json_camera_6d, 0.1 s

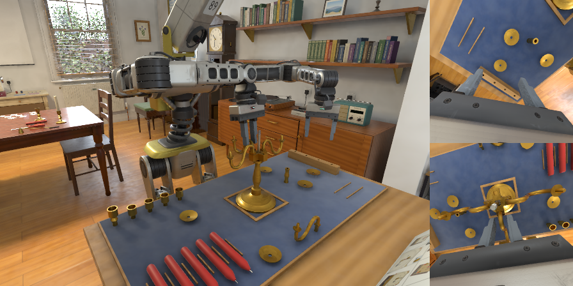R 114 -7 802, 11 97 21, -80 21 -56, 25. L 398 -30 941, 1 94 35, -89 -15 43, 77. Base. Camera 1316, -1 -94 -35
{"right": {"position": [0.114, -0.007, 0.802], "rotation": [0.593, 0.100, -0.799, -0.797, 0.214, -0.565], "gripper": 0.025}, "left": {"position": [0.398, -0.030, 0.941], "rotation": [-0.460, 0.316, -0.830, -0.888, -0.151, 0.434], "gripper": 0.077}, "base": [0.000, 0.000, 0.000]}

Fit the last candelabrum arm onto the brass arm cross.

{"right": {"position": [0.110, -0.030, 0.796], "rotation": [0.593, 0.100, -0.799, -0.797, 0.213, -0.564], "gripper": 0.025}, "left": {"position": [0.391, -0.024, 0.917], "rotation": [-0.491, 0.297, -0.819, -0.871, -0.153, 0.466], "gripper": 0.071}, "base": [0.000, 0.000, 0.000]}
